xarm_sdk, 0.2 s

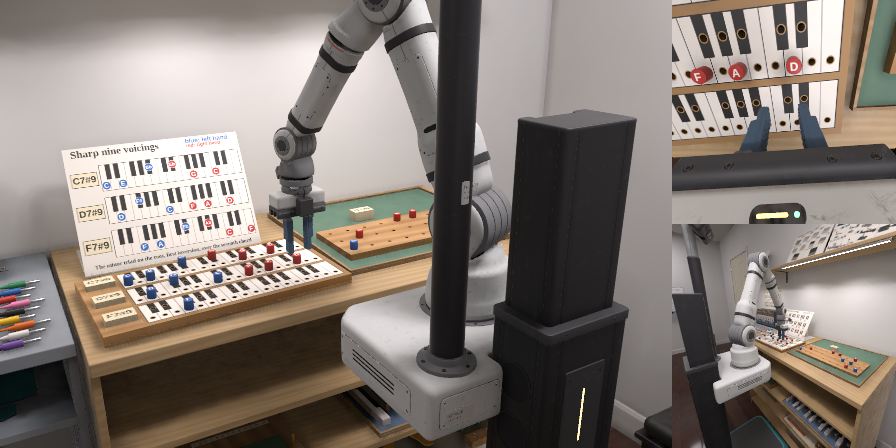R 437 149 85, -1 1 -100, 2 -100 -1, 31. Base. Camera -757 701 586, 83 -45 -33, -48 -88 -2
arm.set_servo_cartesian([437.5, 148.6, 84.5, -179.6, 0.4, 1.2])
arm.set_gripper_position(242)
base.move(0.0, 0.0, 0.0)

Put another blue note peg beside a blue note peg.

arm.set_servo_cartesian([448.3, 96.0, 84.8, -180.3, 0.5, 0.8])
base.move(0.0, -0.1, 0.0)
